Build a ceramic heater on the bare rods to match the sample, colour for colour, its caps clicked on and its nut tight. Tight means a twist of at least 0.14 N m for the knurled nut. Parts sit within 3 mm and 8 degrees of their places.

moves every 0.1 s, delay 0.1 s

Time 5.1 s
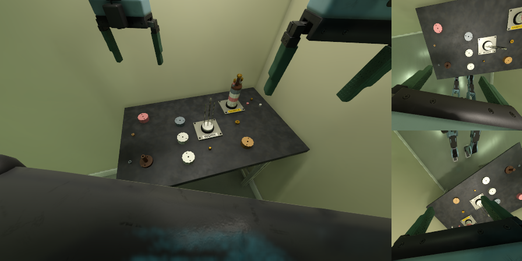C552 R546534297499600500401499514110e613495262 L460544347500600499599500486110e402502299

hold
B500502505
B499507517
B497514534
B495521549
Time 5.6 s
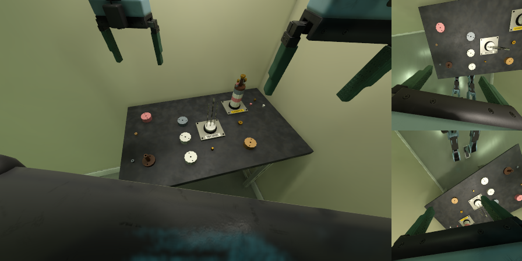C552 R546534298499600500401499514110e612495262 L460544347499600499599501486110e401502298

B494525560
B494527566
B494528568
B494527564
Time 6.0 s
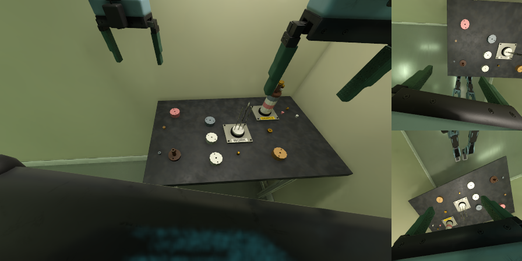C552 R546534297499600500401499514110e613495262 L460544347500600499599500486110e402502298

B494523556
B496518545
B497512530
B499505513
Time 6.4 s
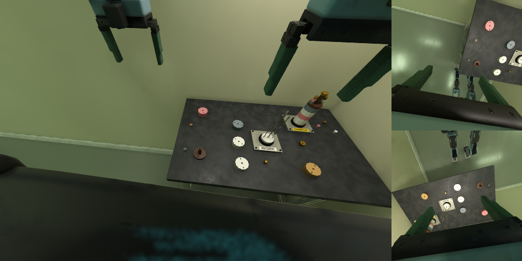C552 R546534297500600500401500514110e614495262 L460544347500600499599500486110e403502299

hold
hold
hold
hold
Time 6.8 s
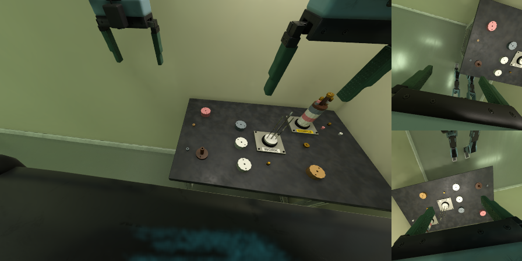C552 R546534298499600500401499514110e613495262 L460544347500600499599500486110e401502298

hold
hold
hold
R501504501499503500470
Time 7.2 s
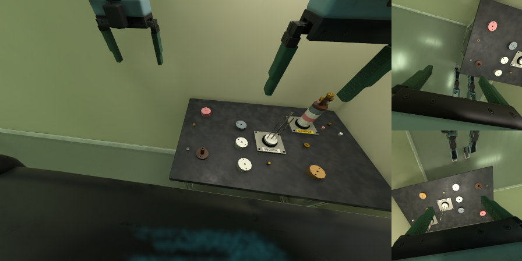C552 R546534298499600500401499514110e613495262 L460544347500600499599500486110e402502299

R501509503497506500500
R502516506495512501500
R503523509493518502500
R504532512491524503500
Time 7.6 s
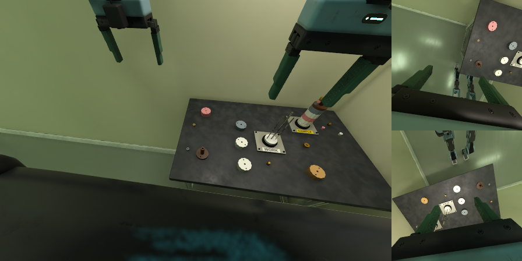C552 R547539299498600495404499527080e613496263 L460544347500600499599500486110e402502299

R503538514490528505500e507517508
R503541515490531507500e509519506
R503541516490532508500e511520504
R502541517491531509500
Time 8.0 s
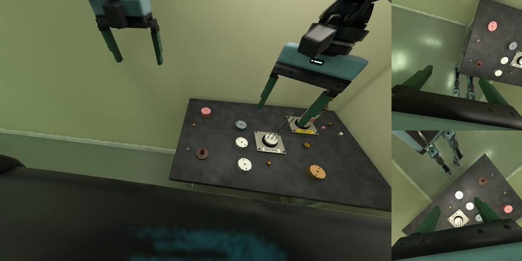C552 R548558306482597482428500570080e617506267 L460544347500600499599500486110e402502298

R502540518493531510500
R502542519494532511500
R502541520495532512500e516526495
R502541520496531512500e517526492
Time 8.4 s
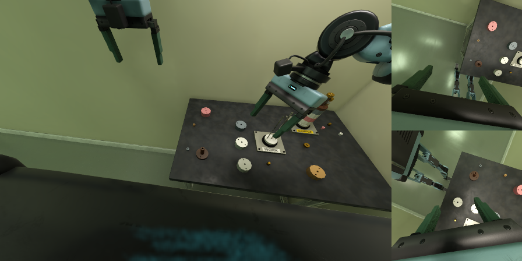C552 R549576315459590486469500595080e624518267 L460544347500600499599500486110e402502299

R502541521498531513500e516526491
R502541522500532513500e515526490
R503539523502532513500e513522489
R504540524503532513500
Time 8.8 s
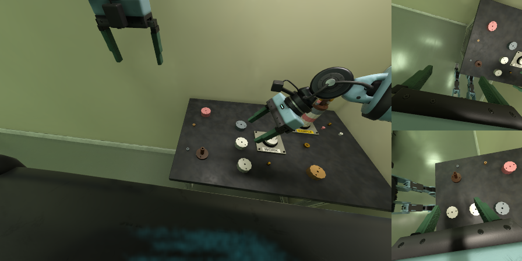C552 R550594325441580509516501599080e630528263 L460543347500600499599500486110e402502298

R505539524504531512500
R504530519505524509500
R503521513505517506500
R502517511504514505500
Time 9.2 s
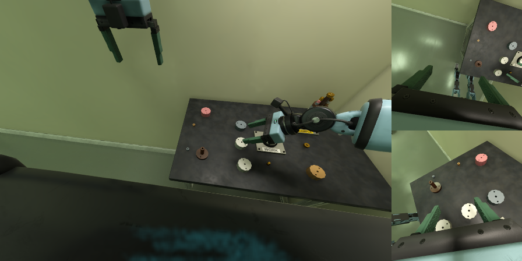C552 R552608333438570536551500586080e632533262 L460544347500600499599500486110e402502298

R502517511503514504500e487485515
R499516506502510504500e488491515
R496512502501504504500e502516501
R502511503501504502500e513537488
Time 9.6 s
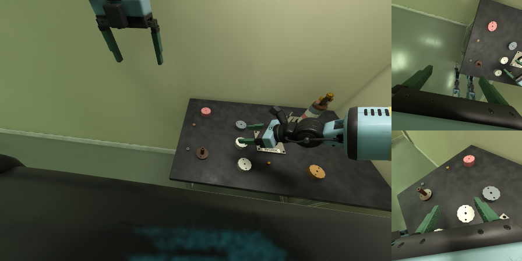C552 R551615336440565546562502578080e629534266 L460544347500600499599500486110e402502299

R507508507502506500500e513537485
R506508506502506500500e508529489
R503510504502505501500
R501509504502504501500
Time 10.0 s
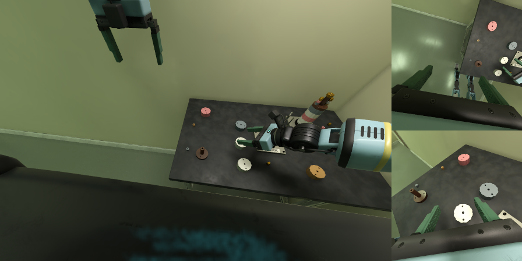C552 R553619338443563553568501573080e633547261 L460544347500600499599500486110e402502298

R501509503501504501500
R501512502501503501500
R501514501501502501500
R501510501
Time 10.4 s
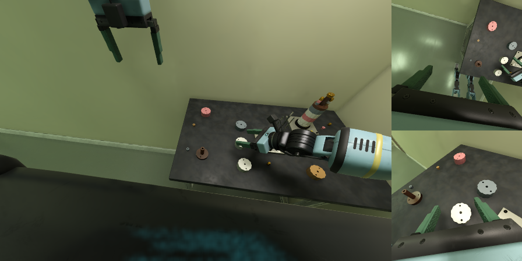C552 R554624339445562556572500570080e633555259 L460543347500600499599500486110e402502298

hold
hold
hold
R499506500
R499513501
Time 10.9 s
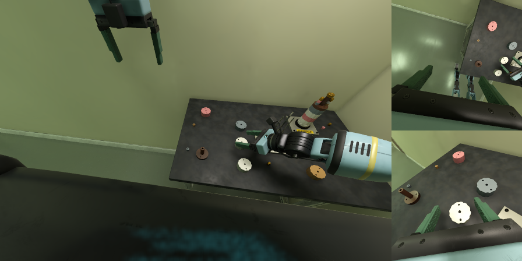C552 R554625339445561557572500570080e633557259 L460543347500600499599500486110e402502298

R500517501
R500518501
R500516501
R500513500
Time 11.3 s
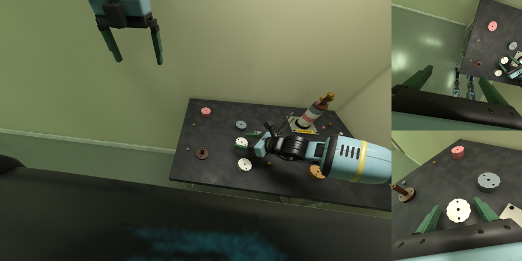C552 R554631339445561556572500570080e632561260 L460544347500600499599500486110e402502298

R500507500
hold
hold
R500500500500500500460
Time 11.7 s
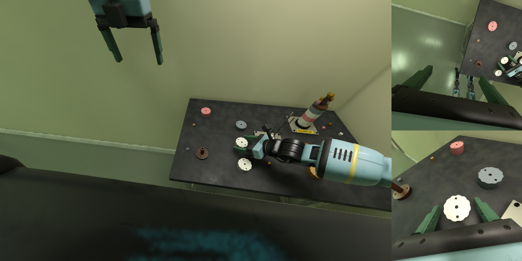C552 R554635339445561556572500570080e631563260 L460544347500600499599500486110e402502298

R500500500500500500460
R500500500500500500460
R500500500500500500460
R500500500500500500490
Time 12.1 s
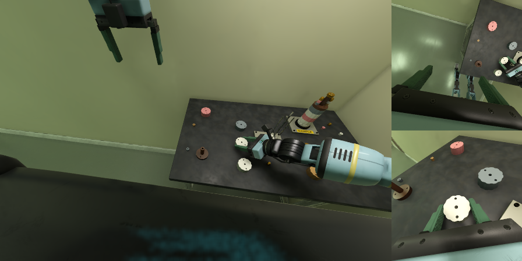C552 R554635339445561556572500570056e631563260 L460544347500600499599500486110e402502298

R500500500500500500490
R500500500500500500490
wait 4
R500494500
R500486500
R500472501e504479500
